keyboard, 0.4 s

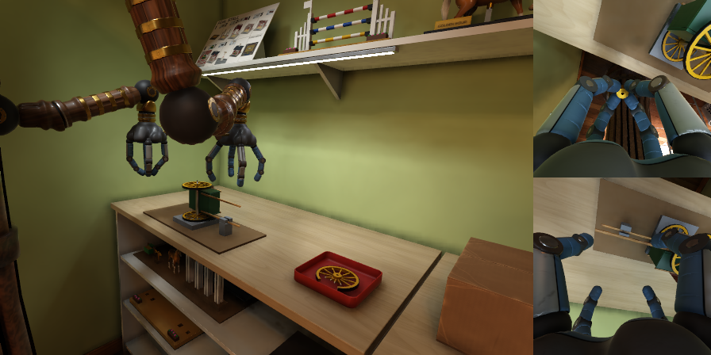R -97 188 957, -1 100 1, -30 -1 95, 131, tips 0 -75 179, 76 1 179, 0 76 179, -75 0 179. L -427 200 1032, -1 100 -1, 90 1 44, 16, tips 0 19 178, 18 1 177, 0 -17 176, -18 1 177. Base. Camera 1185, 1 19 98, 100 -5 0

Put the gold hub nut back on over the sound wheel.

R> d81 f1 s43 L> d89 r5 w2 x15
